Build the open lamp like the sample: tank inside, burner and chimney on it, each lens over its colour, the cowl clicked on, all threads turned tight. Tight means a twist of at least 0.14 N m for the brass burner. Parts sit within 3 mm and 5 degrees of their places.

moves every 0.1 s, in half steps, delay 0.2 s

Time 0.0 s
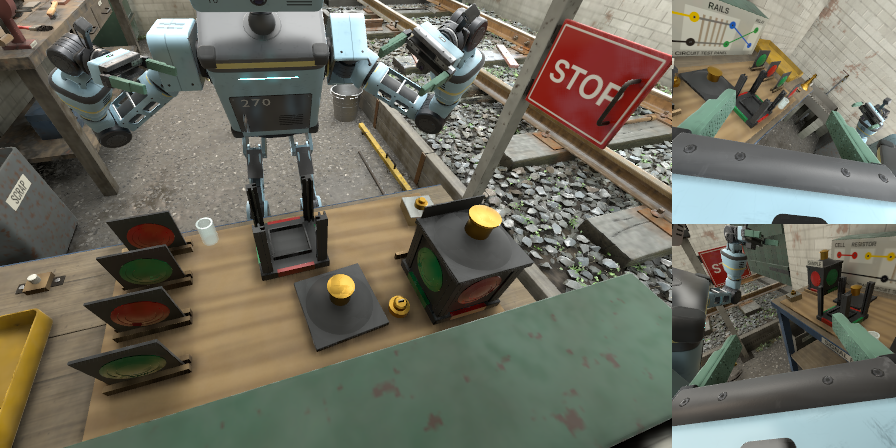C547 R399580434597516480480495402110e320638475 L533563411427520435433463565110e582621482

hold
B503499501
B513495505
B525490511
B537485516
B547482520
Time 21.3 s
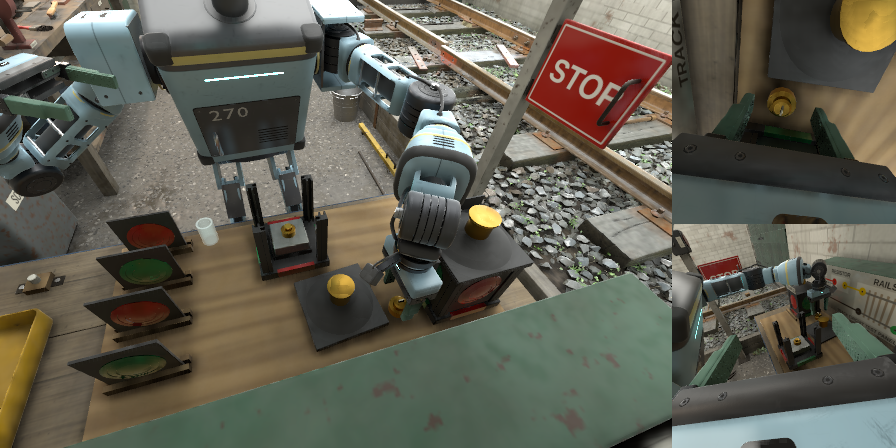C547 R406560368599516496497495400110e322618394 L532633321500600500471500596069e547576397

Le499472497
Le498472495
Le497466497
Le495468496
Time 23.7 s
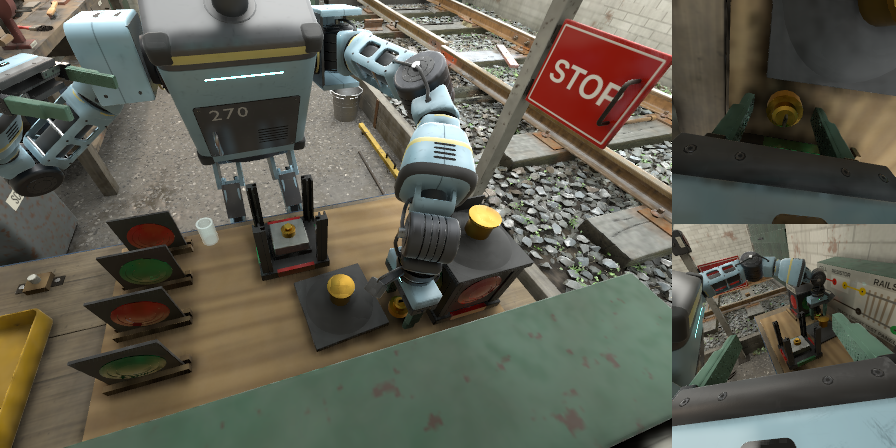C547 R406560368599516496497495400110e322618394 L536643322500600500472500596069e542563395

L498500499500500500460
L500500500500500500460
L502500501500500500460
L500500500500500500460
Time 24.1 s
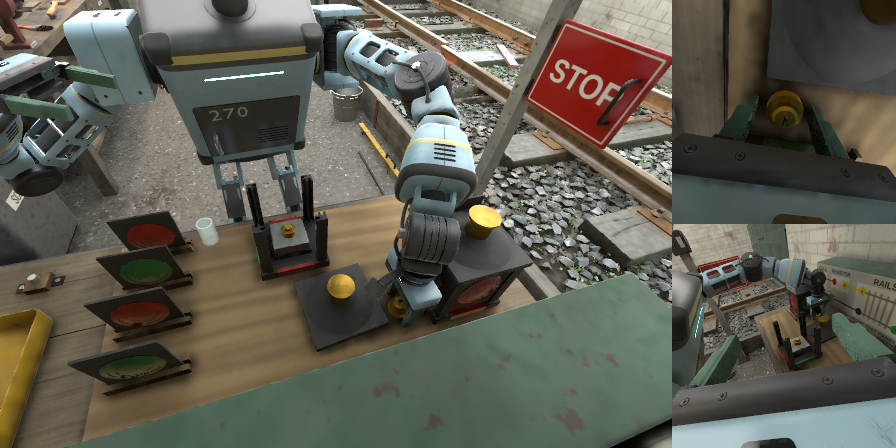C547 R406560368599516496497495400110e322618394 L536643322500600500472500596054e543564395

L500500500500500500490
L500500500500500500490
L500500500500500500490
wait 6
L492484497
L486464497500498500500
L489438496500492500500
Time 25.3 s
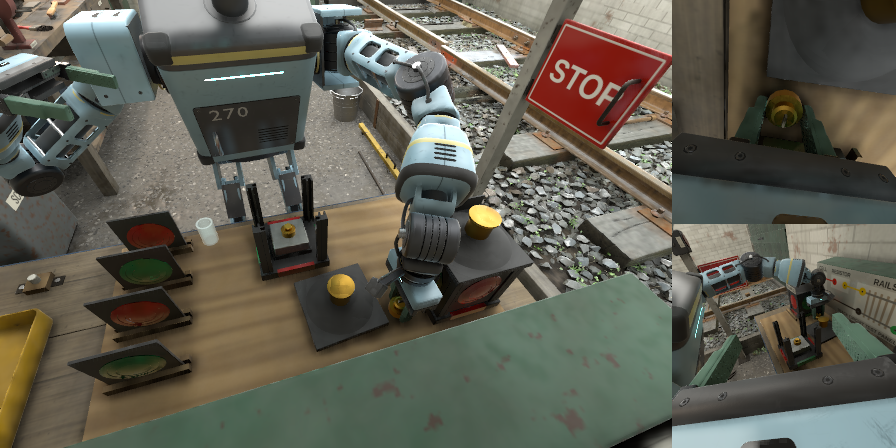C547 R406560368599516496497495400110e322618394 L536643322500600500472500596041e543564395

L494420500500486500500
L496404501500480500500
L494396504502476501500
L488396509502472501500e492438512
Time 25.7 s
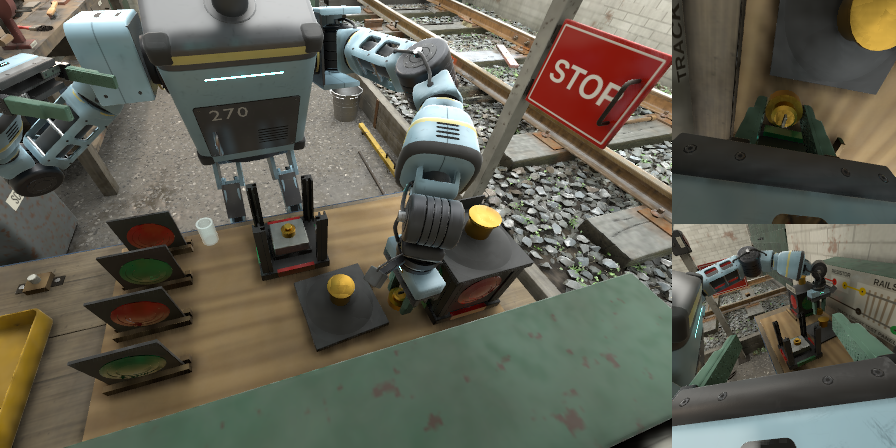C547 R406560368599516496497495400110e322618394 L534631321500600500466500594041e543557396

L480398514500470500500
L467406522501468498500
L455414531503466499500
L442428539502464501500
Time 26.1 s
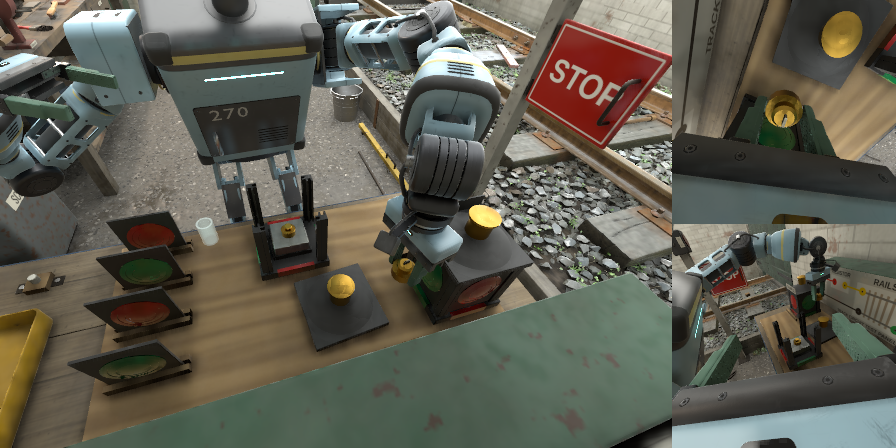C547 R406560368599516496497495400110e322618394 L531609323500600499448500585041e542544399

L433442547500464500500e507454530
L424458554500466500500
L419474556502466501500e504472520
L414488557502466501500e497476516
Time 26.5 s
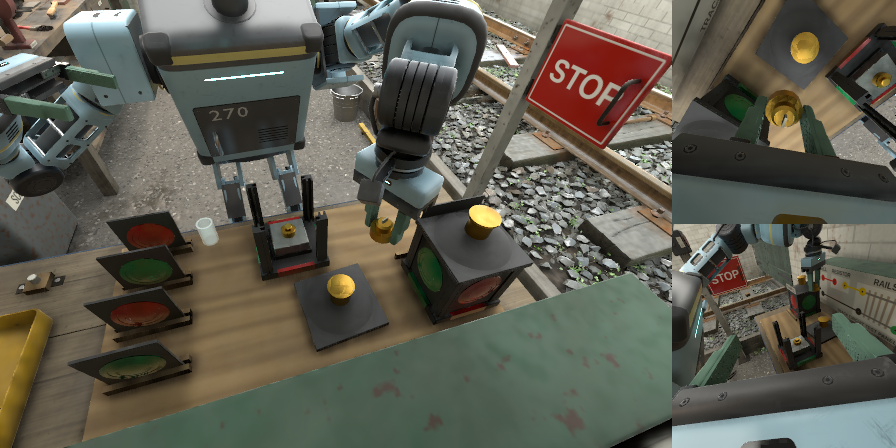C547 R406560368599516496497495400110e322618394 L519593331500600499427500569041e542532405

L414498559502468501500e492476512
L414510559502468501500e492488504
L416520558500466500500e486490497
L424538554501464498500e481492493
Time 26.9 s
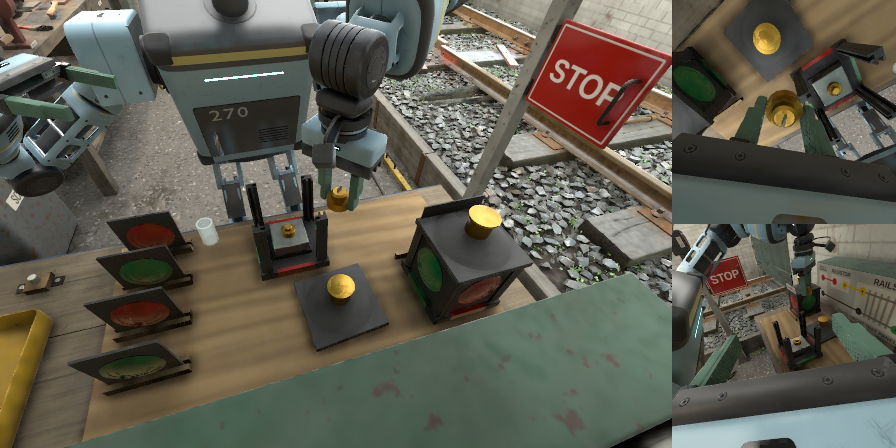C547 R406560368599516496497495400110e322618394 L501590343500600500413500549041e541525409

L430550548500462500500e484508484
L442570539502464501500e484520478
L455582531502466501500
L470586519500468500500
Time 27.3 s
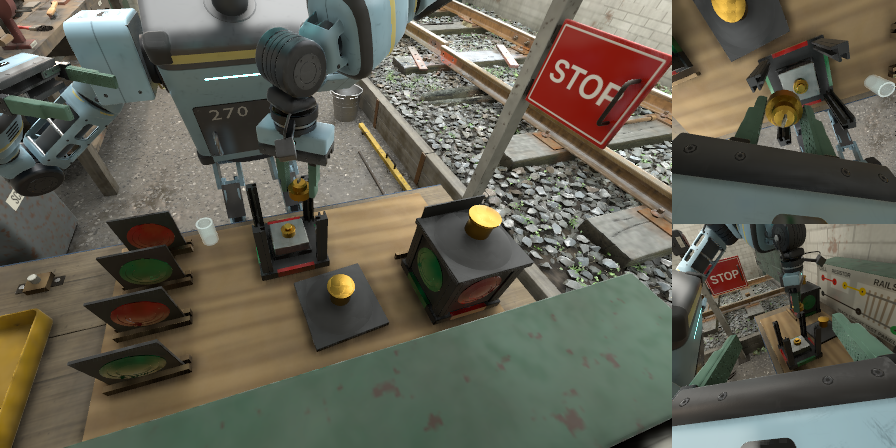C547 R406560368599516496497495400110e322618394 L484597355501600499403501524041e538525407

L482582511500474500500
L492570506500482500500
L497552501499490502500
L500526500
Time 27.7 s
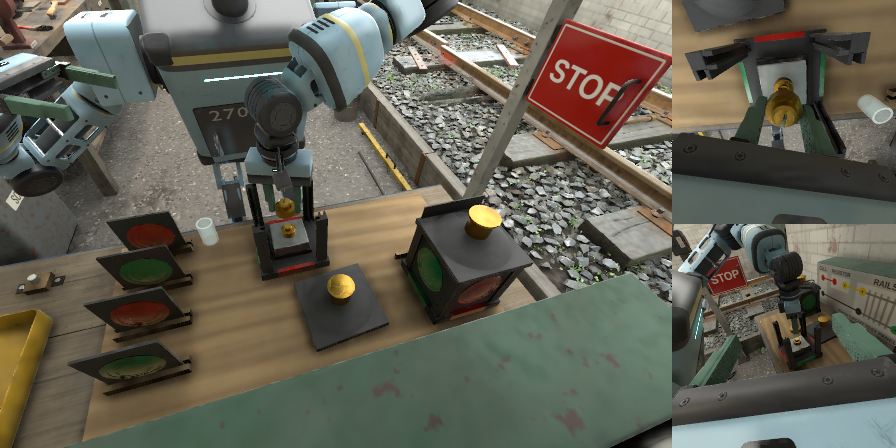C547 R406560368599516496497495400110e322618394 L477615360500600500400500502041e533529402

hold
hold
hold
hold
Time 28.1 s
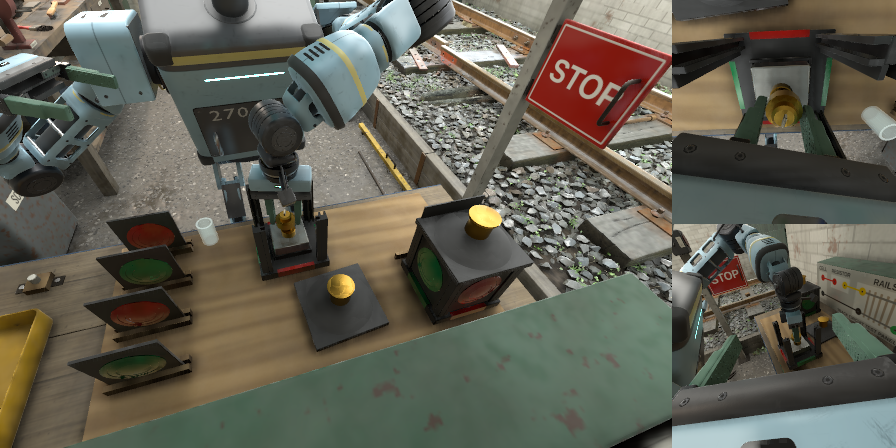C547 R406560368599516496497495400110e322618394 L476622360500600500400500497041e533532400

L503504499499500497500
L505508498
L505510498498500499500
L503510499
L502510501
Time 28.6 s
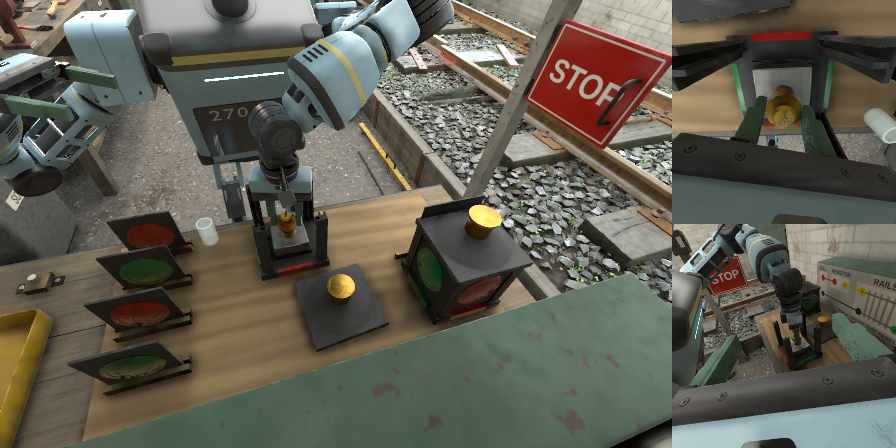C547 R406560368599516496497495400110e322618394 L477623360501600499400501497041e532532399

L500508500
L500506500
hold
hold
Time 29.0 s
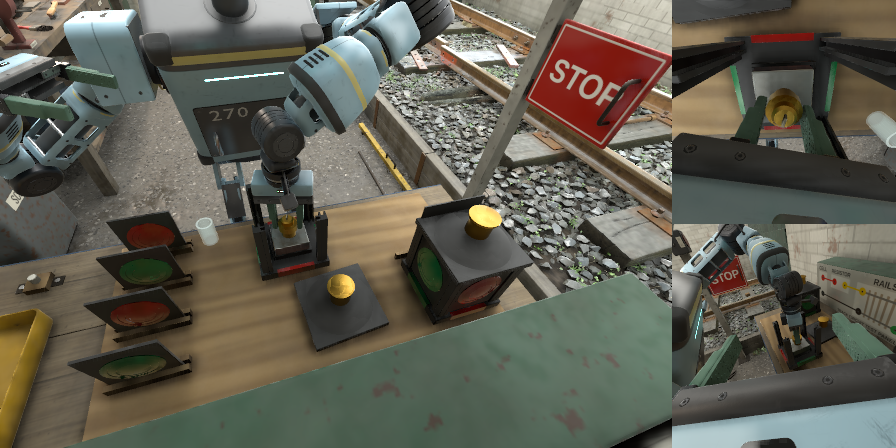C547 R406560368599516496497495400110e322618394 L477625359500600498400500497041e533533399

L500502500501544498500
L500502500501588498500e512518496
L502502501501604498500
L502502501501606498500
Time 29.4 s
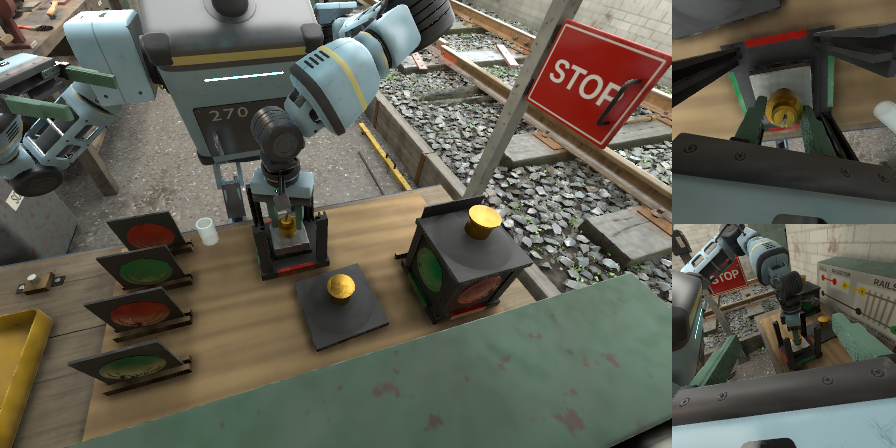C547 R406560368599516496497495400110e322618394 L477625360501600498402501519041e533534399

L502502501501606498500e514522496
L500502500499606497500
L500502500499606497500
L501502498501606498500e510520497
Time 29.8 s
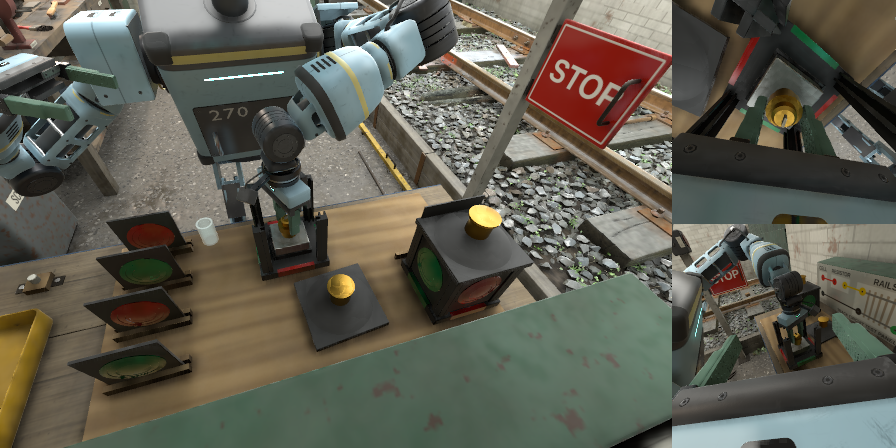C547 R406560368599516496497495400110e322618394 L477625360500600499445501583041e537539398

L501502498501606498500
L501502498498606499500
L501500498498606499500e509516499
L501502498498602499500
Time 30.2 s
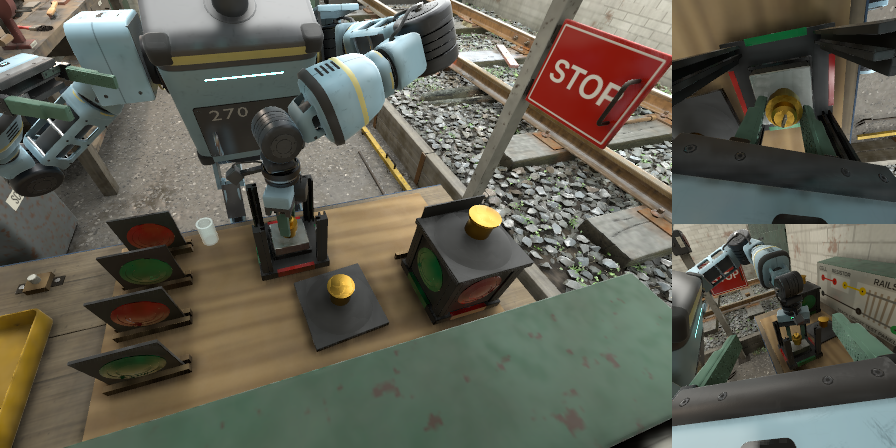C547 R406560368599516496497495400110e322618394 L477625360501600499520501598041e539544397

L501502498498578499500
L500500500500550500500
L500500500500538500500
L501500498498534499500e500500500
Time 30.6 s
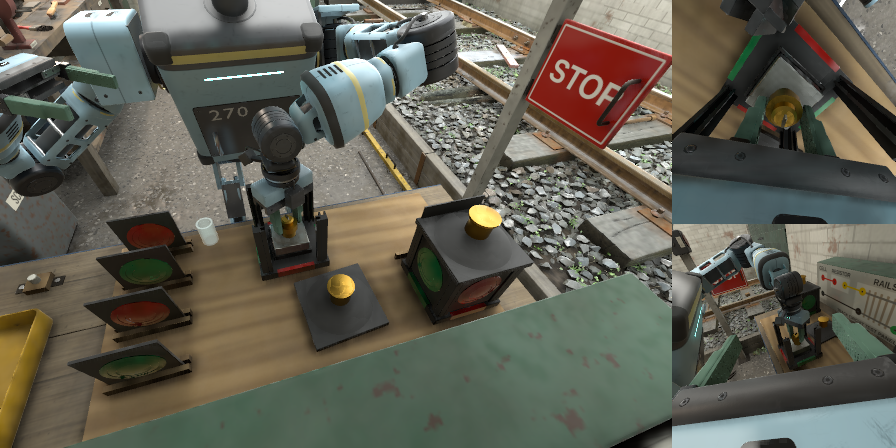C547 R406560368599516496497495400110e322618394 L477626360501600499575500566041e540547397

L501500498498534499500
L500500500500540500500
L500500500500564500500
L502500501498590499500e503510499
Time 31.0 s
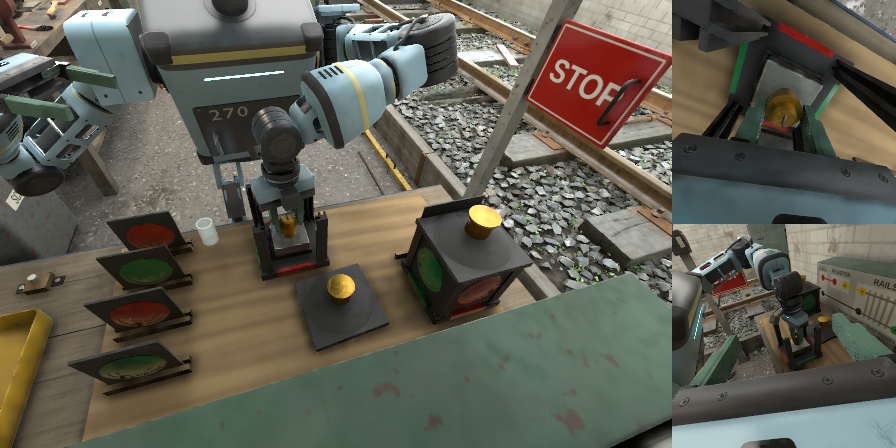C547 R406560368599516496497495400110e322618394 L477626360501600499590500544041e541548397

L502500501498602499500
L500500500501606498500
L500500500501608498500e499510497
L502500501501600498500
